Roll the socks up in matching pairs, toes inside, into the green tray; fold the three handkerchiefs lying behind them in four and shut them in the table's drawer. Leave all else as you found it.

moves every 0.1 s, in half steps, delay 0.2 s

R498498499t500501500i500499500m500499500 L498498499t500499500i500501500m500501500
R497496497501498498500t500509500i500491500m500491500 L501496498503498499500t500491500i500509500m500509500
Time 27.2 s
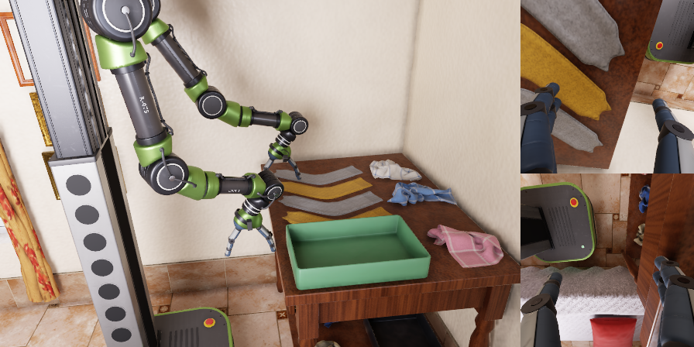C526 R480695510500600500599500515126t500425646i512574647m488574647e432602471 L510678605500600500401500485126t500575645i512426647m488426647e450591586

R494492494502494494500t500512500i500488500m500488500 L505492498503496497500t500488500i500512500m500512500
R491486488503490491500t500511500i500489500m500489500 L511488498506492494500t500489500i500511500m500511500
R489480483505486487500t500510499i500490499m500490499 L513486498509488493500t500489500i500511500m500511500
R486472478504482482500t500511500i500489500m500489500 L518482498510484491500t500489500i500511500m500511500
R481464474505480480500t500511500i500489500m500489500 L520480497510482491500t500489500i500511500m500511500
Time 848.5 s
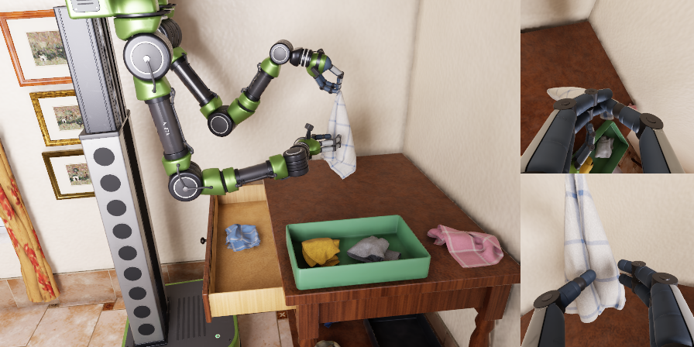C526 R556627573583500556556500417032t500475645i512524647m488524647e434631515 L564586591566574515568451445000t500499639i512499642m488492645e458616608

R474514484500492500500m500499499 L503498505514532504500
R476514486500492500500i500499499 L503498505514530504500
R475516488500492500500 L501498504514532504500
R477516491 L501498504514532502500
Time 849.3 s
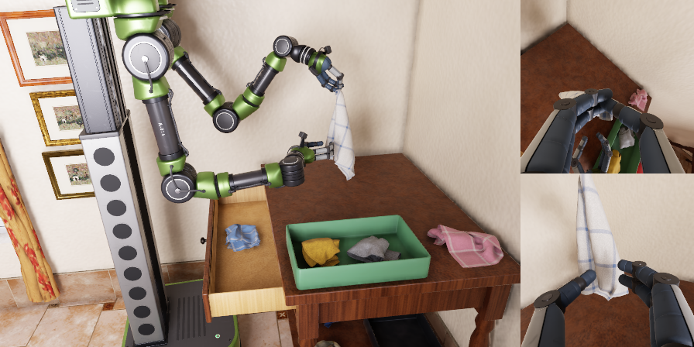C526 R549632569578500562562500422031t500475645i512523646m488523646e430632514 L565585592566575505547463420000t500499639i512499642m488492645e462614613

R482522499500490500500 L503498505516532504500
R481522503500490500500 L503496505514532502500
R481524505500490500500 L501498504514532502500
R481524507500490500500 L501498504514530502500
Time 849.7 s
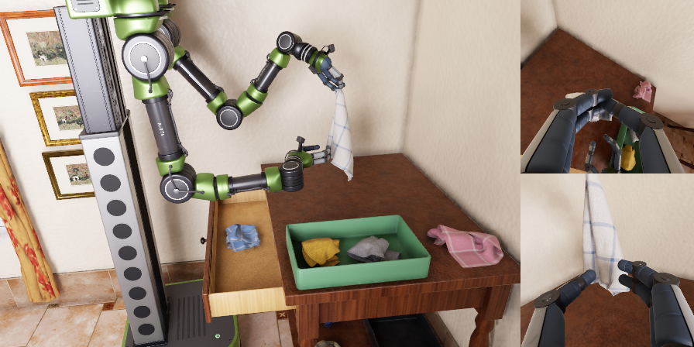C526 R546635568575499566566500425031t500475645i512523646m488523646e429632513 L566585592565576500534471411000t500499639i512499642m488492645e465612615

R482526510500490500500 L501496504514530504500
R484528510500490500500 L503498505514530504500
R484528512500490500500 L503496505514530504500
R486528514500490500500 L503498505514530502500
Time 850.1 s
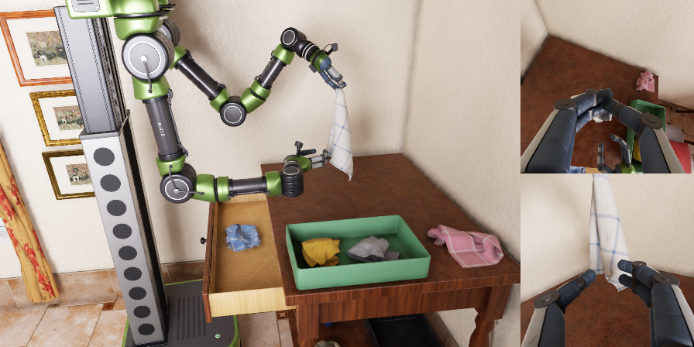C526 R543639569571499570570500429031t500475645i512523646m488523646e429632513 L567585593564577495519478404000t500499639i512499642m488492645e468609617

R486526514500492500500 L501498504514526502500
R488524512500494500500 L501496504512524502500
R490518511500494500500 L499496504510518501500
R493514509 L500496502506514501500
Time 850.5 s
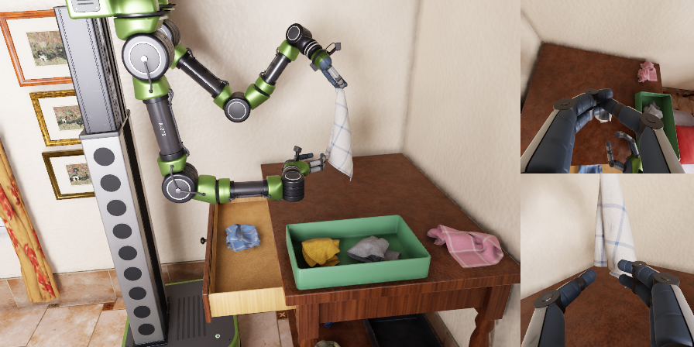C526 R541643571568499574574500432031t500475645i512523646m488523646e431632514 L567585593562578491504486401000t500499639i512499642m488492645e472606619

hold
R497504504
hold
hold
